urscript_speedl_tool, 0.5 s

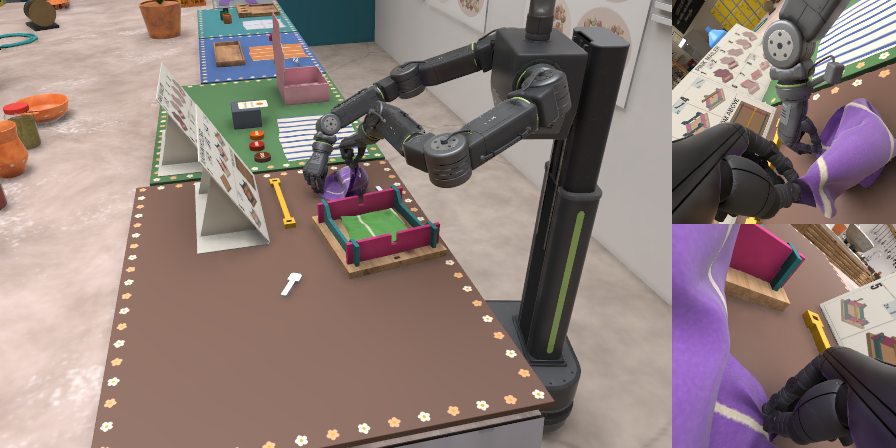R -69 838 1572, 0 100 0, -43 0 -90, 0, tips 15 33 105, 22 40 105, 5 39 105, -8 34 49, -18 33 44. L 34 701 1468, -5 100 5, 79 7 -61, 0, tips 16 -39 103, 20 -51 105, 5 -39 105, -8 -36 47, -18 -35 43. Base. Camera 851, -1 52 85, 100 2 0

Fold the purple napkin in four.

speedl(in_tool([0.015, 0.006, -0.038, 0.00, 0.00, 0.00]), a=5) # right
rq_move(255) # right
set_thumb([0.000, 0.000, 0.000]) # right
set_index([0.000, 0.000, 0.000]) # right
set_middle([0.000, 0.000, 0.000]) # right
set_ring([-0.001, 0.002, -0.002]) # right
set_little([-0.001, 0.003, -0.002]) # right
speedl(in_tool([0.000, 0.000, 0.000, 0.00, 0.00, 0.00]), a=5) # left
rq_move(255) # left
set_thumb([0.000, 0.000, 0.000]) # left
set_index([0.000, 0.000, 0.000]) # left
set_middle([0.000, 0.000, 0.000]) # left
set_ring([0.000, 0.000, 0.000]) # left
set_little([0.000, 0.000, 0.000]) # left
set_base([0.000, 0.000, 0.000])
